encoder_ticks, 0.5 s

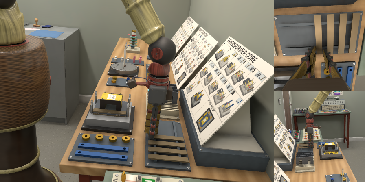R joints 50 54 6 81 0 38 -25, 475 -528 33, 0 0 -100, -43 -90 0, 23. Torso joints 303. Base. Camera 113 -1156 498, 39 83 -41, 92 -39 9
2616,2661,2119,2975,2048,2481,1767,23,303,0,0,2048

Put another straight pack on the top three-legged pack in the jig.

2616,2664,2120,2974,2048,2478,1767,0,303,0,0,2048
